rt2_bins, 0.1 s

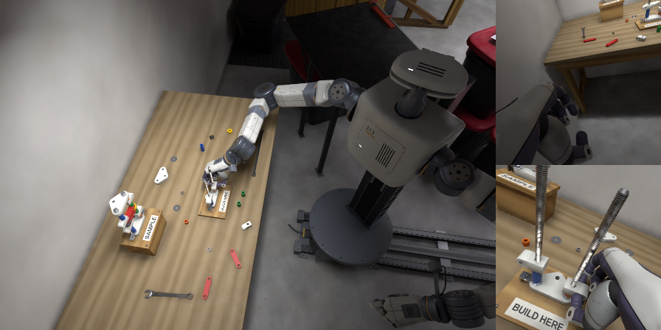R 601 -341 52, 28 20 -94, 70 -72 5, 7, tips 17 30 106, 18 59 108, 6 45 63, -10 43 56, -22 42 51. L 431 338 139, -11 -33 -94, -92 39 -3, 16, tips 18 -26 107, 17 -68 108, 6 -44 74, -10 -40 66, -21 -39 59. Base. Camera 833 285 1157, -30 -47 -83, -81 59 -4

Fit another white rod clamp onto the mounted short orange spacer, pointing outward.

0 128 128 128 128 128 128 233 128 126 128 128 130 128 128 128 128 128 128 128 128 128 128 128 128 128 128 128 128 215 128 128 128 128 128 128 128 128 128 128 128 128 128 128 128 128 128 128
